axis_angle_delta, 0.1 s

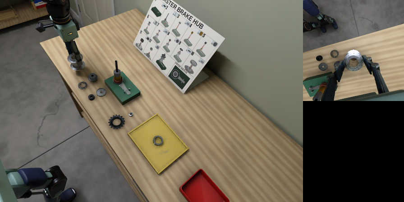R 486 372 951, -1 0 -100, 2 100 0, 67. Base. Camera 317 -296 1573, 40 37 -84, 77 -64 8

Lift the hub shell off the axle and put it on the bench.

position: 0.0 0.0 -2.8; rotation: 0.90 -0.43 0.01 0.3; gripper: 5.7
